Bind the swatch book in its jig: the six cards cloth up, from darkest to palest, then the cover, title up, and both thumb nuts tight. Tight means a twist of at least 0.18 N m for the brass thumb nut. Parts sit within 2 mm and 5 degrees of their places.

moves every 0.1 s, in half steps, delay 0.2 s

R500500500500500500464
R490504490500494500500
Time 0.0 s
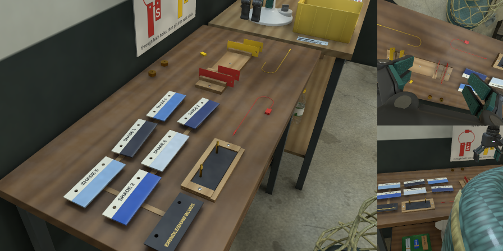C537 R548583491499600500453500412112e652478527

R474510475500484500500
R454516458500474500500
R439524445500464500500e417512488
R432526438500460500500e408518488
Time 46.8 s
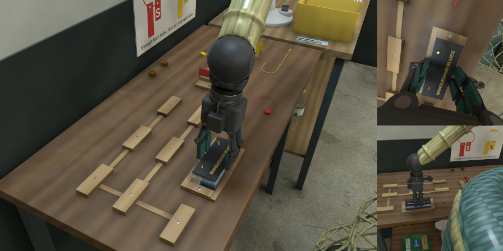C537 R516629395497600500588503453055e566502480

R500502500499500501510
R500502500499500501506
hold
hold
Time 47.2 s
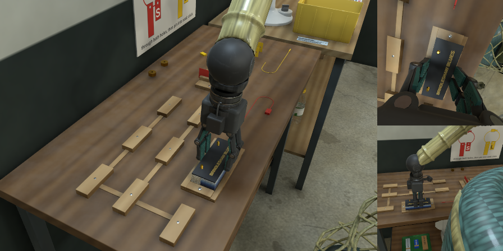C537 R516630395496600501588504453063e566502480

R500496500
R500476500e508494511
R498456507
R487454535
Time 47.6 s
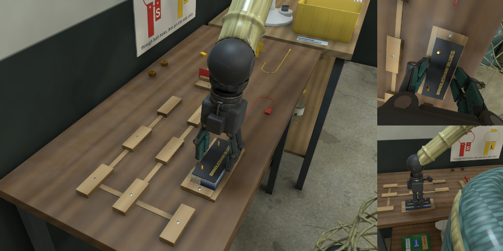C537 R516629395496600500588504453062e567501481

R475466566
R469484586501500501500e530506560
R466496594e527512560
R464500593501500501500e526514556
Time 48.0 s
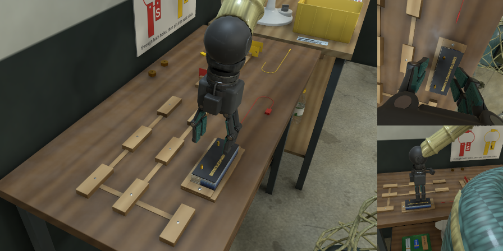C537 R512620405496600500588504453062e573499491

R464500593503500503500e526514553
R466500594e526516550
R464498593e527514546
R464500595503500503500e526516544
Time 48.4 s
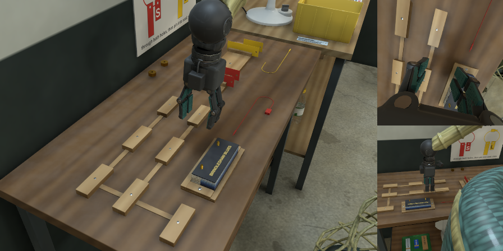C537 R505620426494600502588506453062e579503503

R463500594e525516543
R464500593503500503500e523516539
R466500594e521518536
R464500593503500503500e519520534
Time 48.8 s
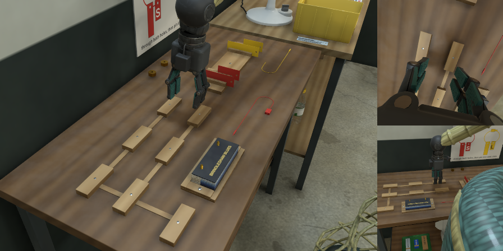C537 R496620447493600502588507453062e584507513

R464500593e519520531
R466500594503500503500e516522529
R464500593e515522527
R464500593503500503500e512522524
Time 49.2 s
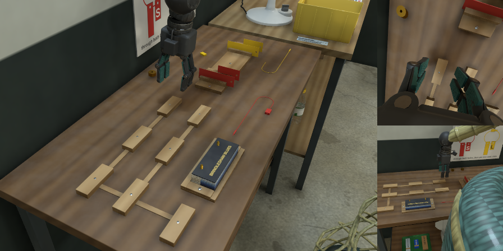C537 R489620468492600504588509453062e589512520

R464500593e509522521
R467502590503500503500e508524520
R470508581
R476516559
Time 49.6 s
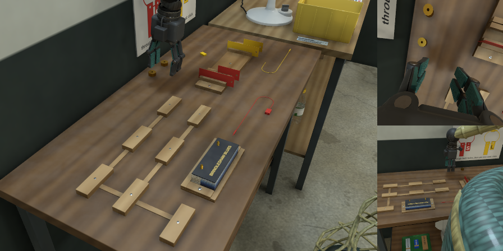C537 R481620489490599505588511453062e591518525

R484518538
R493512515
hold
hold
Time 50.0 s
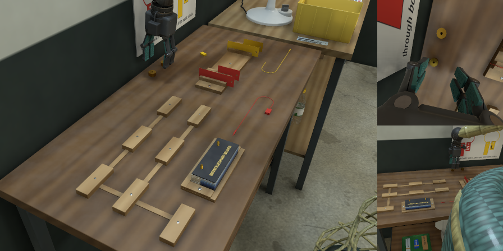C537 R477623501490599505588511453062e590522527

R500498497501500501500
R500500500
R496506501500500500480
R491518503
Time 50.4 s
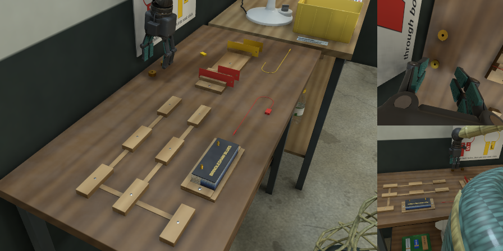C537 R476623501489599506588512454062e590521527

R486532505
R483540508e483530500
R486540505
R494536503
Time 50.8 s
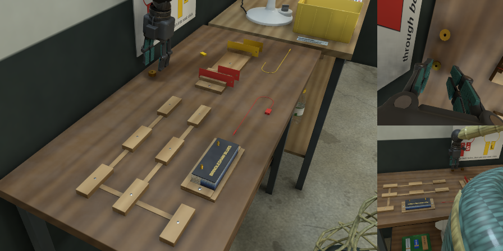C537 R474628502489599506588512454042e587526526

R500526500499500499500
R506514497496500493500
R507506496493500487500
R509504495493500487500
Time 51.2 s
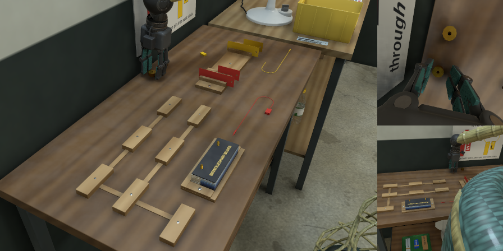C537 R473635503491599505588510454042e585530526

R506502494496500490500
R503500497497500494500
hold
hold
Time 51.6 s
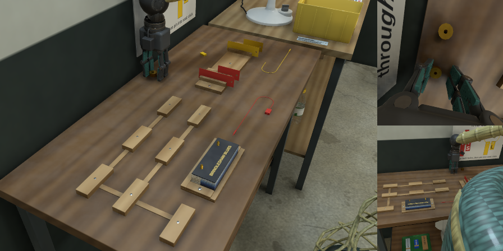C537 R475636502499600501588501453042e583532525

hold
R500500497500500500467
hold
hold
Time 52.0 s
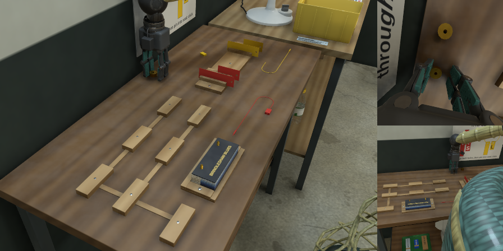C537 R475636502500600500588500453042e583532525

R500498500
hold
hold
R500486500
R500464500e508488503
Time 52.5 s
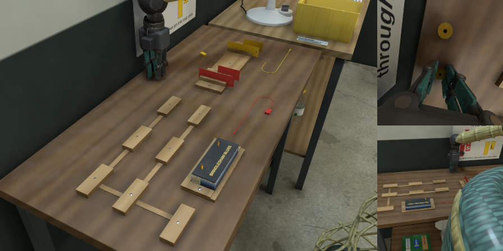C537 R474636502500600500588500453021e583532525

R503440492500494500500e514476503
R507422479500484500500e517464500
R514428456500468500500
R523456428500448500500
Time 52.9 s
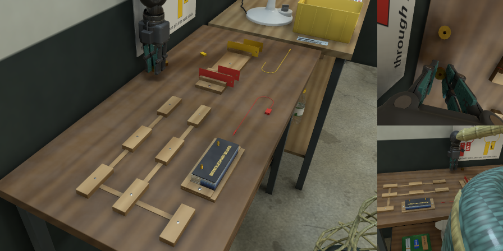C537 R475627501499600500590501456021e586527525

R529484409500434500500
R530496404500430500500e496496496
R533500402499428499500e492504494
R532500403499428499500e489504491
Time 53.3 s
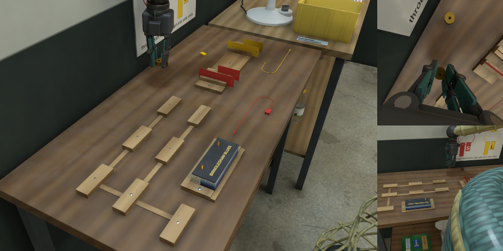C537 R480618484499600500600501496021e587522524

R529500403499428499500e485502487
R530500402500426500500e482502484
R532500400500428500500e481504483
R532498403499430499500e478504480
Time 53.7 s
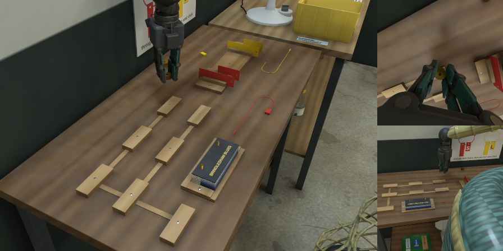C537 R487619463499600500587500550021e584522521

R532498403499428499500e475506477
R532500403500428500500e474508475
R530500404500428500500e471508473
R530500402499428499500e467508468
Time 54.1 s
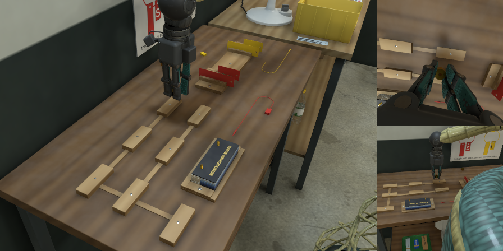C537 R494619441499600500547500588021e578523516

R530500402499428499500e465510464
R530500402500428500500e465510461
R530500404500430500500e464512460
R532498403499430499500e464510457
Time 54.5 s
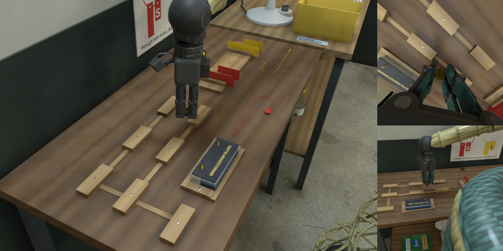C537 R500619420499600501494499600021e571525508

R530502407499432499500e463514453
R529506411499434499500e464516454
R523514428499446501500e471518464
R515524455499466501500
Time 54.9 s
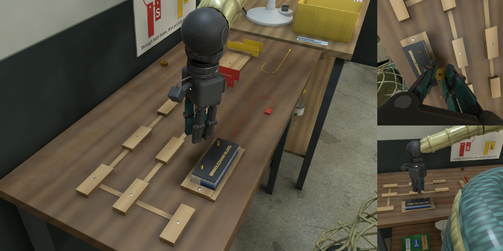C537 R507619399500600501444499583021e562527498

R507522479499484499500
R503510492
hold
hold
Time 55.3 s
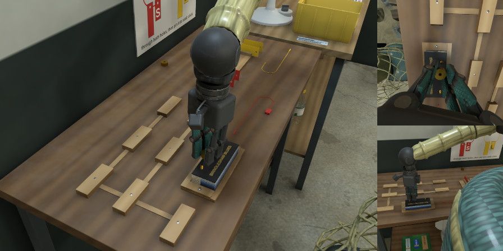C537 R510623390500600500426500568021e559530494

hold
R490500493
R483502483
R486502483
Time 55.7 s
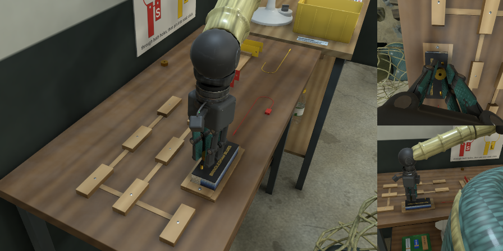C537 R510623390500600500426500568021e559530493

R490504490
R497506497
R500508500
R500512500e497510500
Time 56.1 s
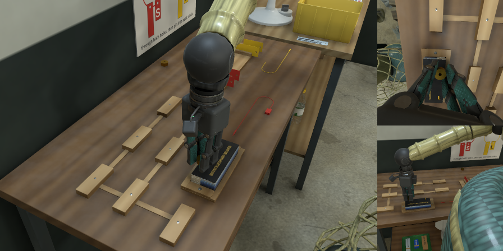C537 R507624387500600500426500568021e557531490

R500512500e497514503
R500508500
hold
hold
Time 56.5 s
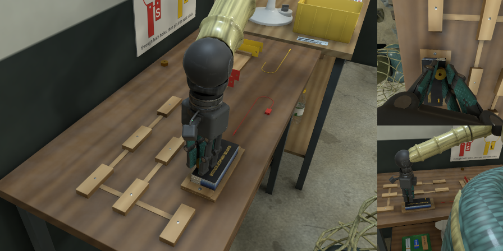C537 R507626387500600500426500568021e556533490

R501502499500544500500
R500502500500588500500e503476492
R500502500500602500500e503478492
R500502500500602500500
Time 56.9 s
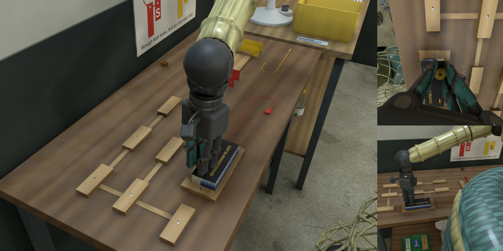C537 R507626387499600500444499583021e557530489

R500502500500602500500e504470487
R500502500500604500500
R500502500500602500500e505468482
R500502500500602500500e505468482
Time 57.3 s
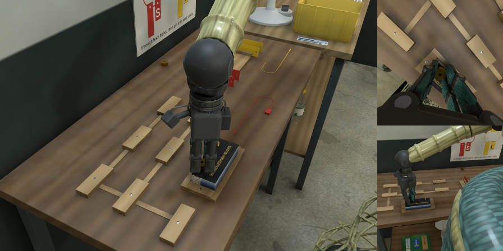C537 R507626387499600500518500598021e558523486

R500502500500602500500e505466479
R500502500501604501500e506462475
R500502500500604500500
R500502500500604500500e508456468
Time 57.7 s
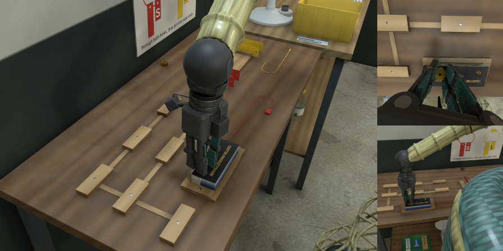C537 R507626387500600500576500565021e558517483

R500502500501608501500e508454462
R500502500503606500500
R500502500501606499500e511452454
R500502500500610500500e512450452
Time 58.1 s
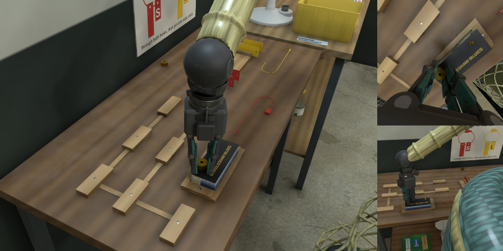C537 R507626387499600500598501480021e561506474

R500502500501612501500e514450445
R500502500501612499500
R500502500501614499500e517450434
R500500500503614500500
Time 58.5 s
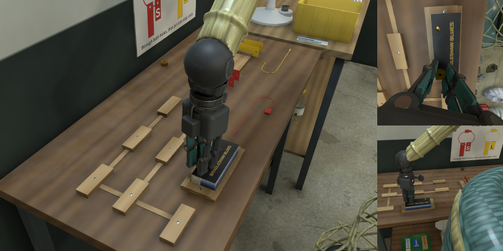C537 R507626387499600500550500413021e564495462

R500500500501614501500e520452423
R500500500500614500500
R499500501500610500500
R499500501503604500500e517474440
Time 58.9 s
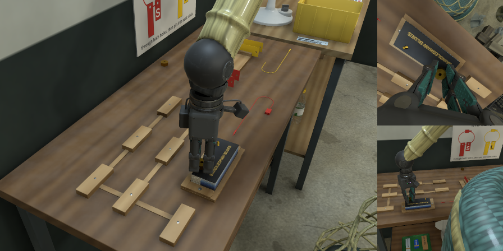C537 R507626387499600500466499406021e568484446

R500500500501592499500e505494479
R501500501500588500500e501500496
R501500501500586500500e500500500
R501500499500588500500e499502501
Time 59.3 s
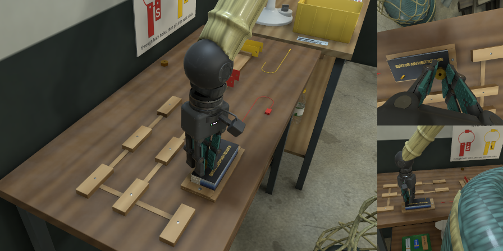C537 R507626387500600500411499455021e571481439

R500500500500586500500e499500499
R500500500500586500500e500500497
R500500500500580500500e500500497
R500500500500550500500
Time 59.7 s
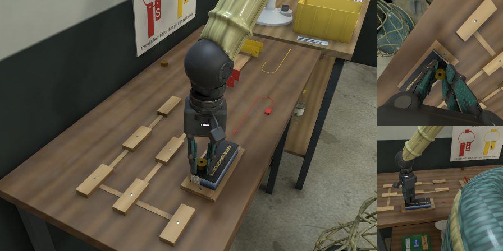C537 R507626387499600500402499520021e571481438

Re500500500
hold
hold
R500500500500500500515
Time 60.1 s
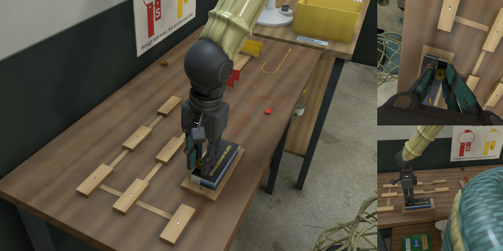C537 R507626387499600500413499549021e571481438

hold
hold
hold
R501500499500492500500
